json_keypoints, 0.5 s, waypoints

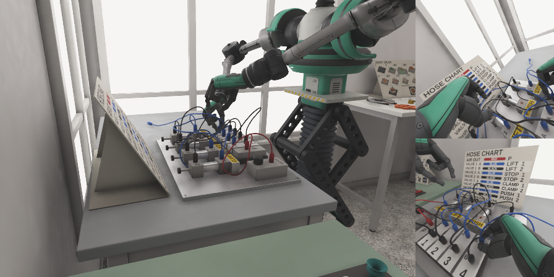R 405 -23 69, -11 62 -78, 98 19 1, 0, tips 16 38 125, 17 60 127, 7 45 62, -10 43 56, -22 42 51. L 481 149 189, 26 -35 -90, -78 47 -41, 14, tips 15 -26 124, 15 -68 125, 7 -43 74, -10 -40 66, -22 -39 60. Base. Camera 752 954 365, -28 -91 -31, -96 29 0
{"right": {"points": [419.1, -96.7, 162.5, 395.6, -24.8, 68.7, 415.3, -20.9, 68.9], "thumb": [16.3, 37.9, 124.7], "index": [16.8, 59.7, 126.7], "middle": [6.7, 44.9, 62.4], "ring": [-10.4, 42.8, 55.9], "little": [-22.0, 42.0, 51.1]}, "left": {"points": [450.2, 191.4, 297.1, 467.5, 157.3, 182.1, 494.3, 141.2, 196.0], "thumb": [14.9, -26.2, 124.0], "index": [15.2, -67.6, 125.4], "middle": [6.7, -43.3, 73.7], "ring": [-9.9, -40.1, 65.9], "little": [-21.6, -39.2, 59.7]}, "base": [0.0, 0.0, 0.000]}

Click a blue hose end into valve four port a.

{"right": {"points": [418.8, -96.2, 159.7, 394.5, -25.5, 65.3, 414.1, -21.7, 65.2], "thumb": [18.2, 68.4, 110.7], "index": [21.7, 26.3, 110.5], "middle": [6.7, 45.0, 62.8], "ring": [-10.6, 43.1, 55.7], "little": [-21.6, 42.0, 51.1]}, "left": {"points": [451.6, 191.0, 296.7, 468.9, 156.9, 181.7, 495.5, 140.9, 195.5], "thumb": [14.9, -26.4, 124.0], "index": [14.7, -67.9, 125.5], "middle": [6.6, -43.3, 73.8], "ring": [-9.9, -40.0, 65.9], "little": [-21.4, -39.2, 59.8]}, "base": [0.0, 0.1, 0.000]}
